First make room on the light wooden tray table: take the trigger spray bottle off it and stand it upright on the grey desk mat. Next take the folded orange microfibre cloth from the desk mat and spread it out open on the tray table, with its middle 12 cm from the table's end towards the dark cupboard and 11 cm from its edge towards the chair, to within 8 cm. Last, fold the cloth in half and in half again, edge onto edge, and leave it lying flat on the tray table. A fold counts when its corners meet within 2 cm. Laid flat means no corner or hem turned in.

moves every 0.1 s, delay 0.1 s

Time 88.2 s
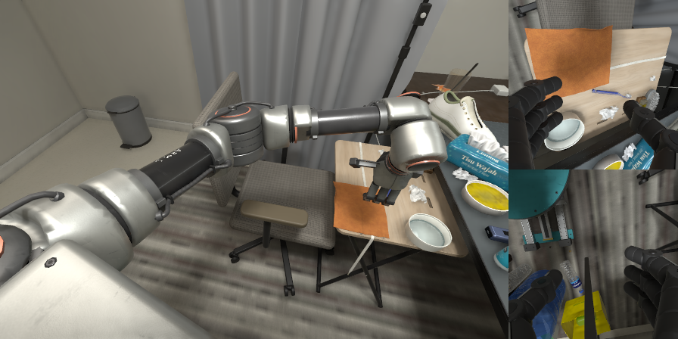C544 R587671260492599512532492594071t500455645i523543646m500543646r477543646e592632170 L586617360518588544529452583069t500544645i523457647m500457647r477457647e494566345 E528545

R505490524502537502500 L481517494505500499500r500499500
R505490524502537501500 L482517493504500499500i500499500m500499500r500499500
R504490524502537502500 L483518493504500499500
R504489524503536504500 L485519493505499499500
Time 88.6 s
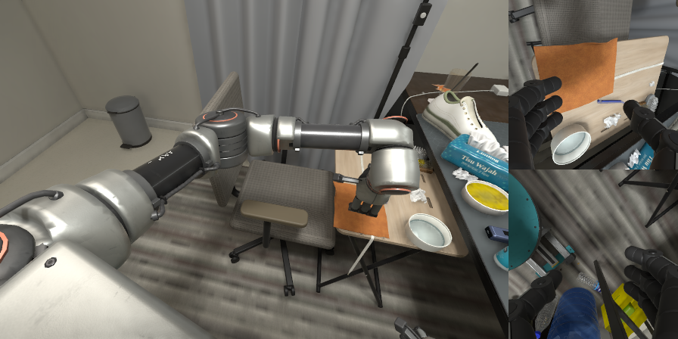C544 R589666271497598518578491562071t500455645i523543646m500543646r477543646e577639181 L578624357520584550528446579070t500544645i523457647m500457647r477457646e486570348 E528545

R504489524503535506500 L487520493504499499500
R504488524504535508500 L490521493504500499500
R505487524506535509500 L492523493504500499500
R505487524506535509500 L493524493503500500500
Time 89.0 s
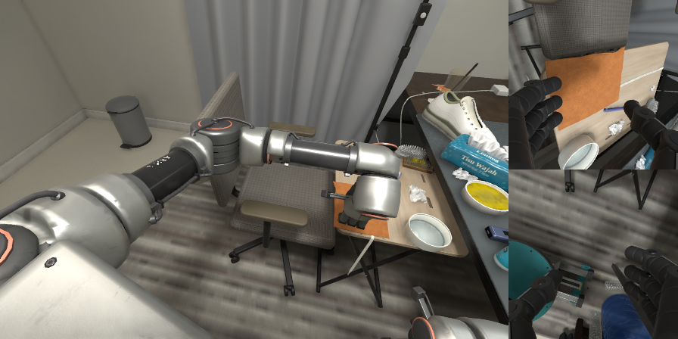C544 R590661281497597525599500513071t500455645i523543646m500543646r477543646e561643197 L573633354521580556526440576070t500545645i523457647m500457647r477457646e482575348 E528545

R504487524506535510500e474498533 L494524493503500500500
R504487524506535510500e487498525 L495523493503500499500
R505487524506535510500e498499518 L496519494503500499500
R505487525507534511500e504500515 L498511496
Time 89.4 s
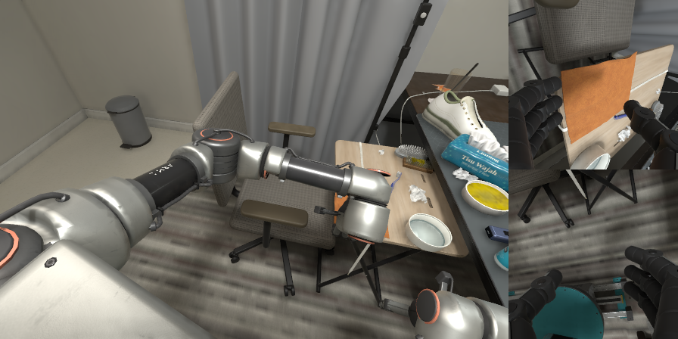C544 R592655292498594534591516461071t500455645i523543646m500543646r477543646e551642211 L570643351522577560526436573070t500545645i523457647m500457647r477457646e481581347 E528545

R505487527508533513500e508500513
R505487529509533515500e510499513
R506487532509533515500e510499514
R506488533509531515500e507498516
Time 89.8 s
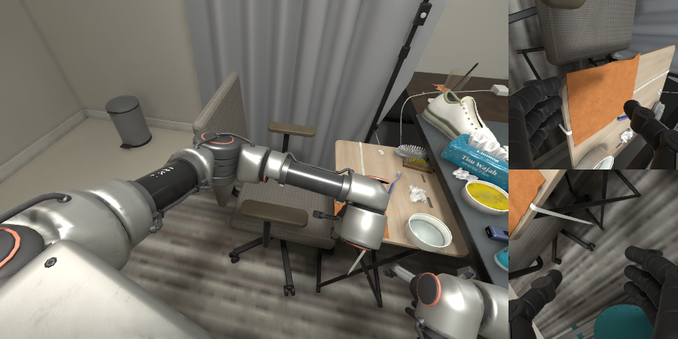C544 R595650305499589546556538426071t500455645i523543646m500543646r477543646e554642218 L570645351522576561526436572070t500545645i523457647m500457647r477457646e481582346 E528545

R506489535510529515500e508498515
R507491538510525513500e510497516
R509495542509520510500e510496520
R510499545508514508500e513495521
